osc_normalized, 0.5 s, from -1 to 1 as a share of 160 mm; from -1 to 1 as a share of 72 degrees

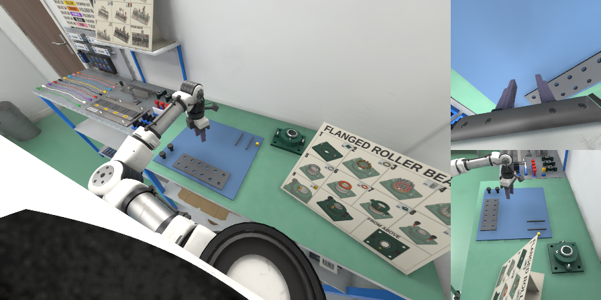R 641 358 941, 1 0 -100, -42 -91 0, 40. Base. Head 26 50. Camera 239 34 1439, 58 28 -77, 44 -90 0

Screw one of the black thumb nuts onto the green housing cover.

[-0.285, 0.451, -0.014, -0.002, -0.001, 0.289, 0.28, 0.000, 0.000, 0.000, 0.000, 0.000]
